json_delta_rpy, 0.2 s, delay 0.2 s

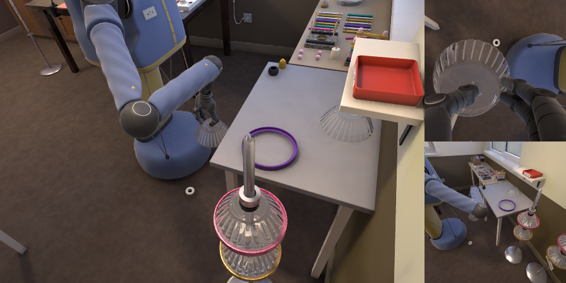R 426 -123 561, -16 4 -99, -97 19 16, 32, tips 0 -36 176, 15 19 178, -15 19 178. Base. Camera 1082 -972 1500, -42 56 -71, 85 51 -10

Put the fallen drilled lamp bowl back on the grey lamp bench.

{"arm": {"position": {"x": 5.5, "y": 16.1, "z": 40.6}, "rotation": {"roll": -0.1, "pitch": -0.2, "yaw": -4.9}, "grip": 0.11}}
